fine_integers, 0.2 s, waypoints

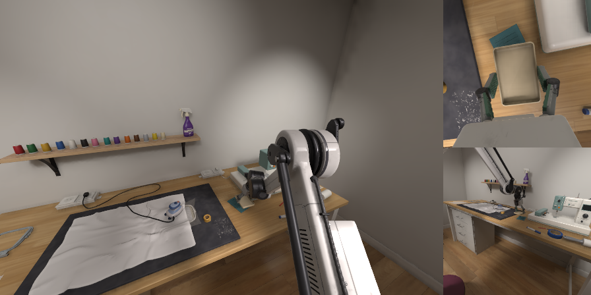R 828 -130 88, 42 6 -90, 15 -99 0, 82. Base. Camera 71 181 743, 92 -19 -34, -21 -98 0
82775,-12968,8809,-30312,-2234,-6780,8161,0,0,0

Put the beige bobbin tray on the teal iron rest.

84953,-12092,8768,-29486,-5167,-6607,7211,3,-3,0
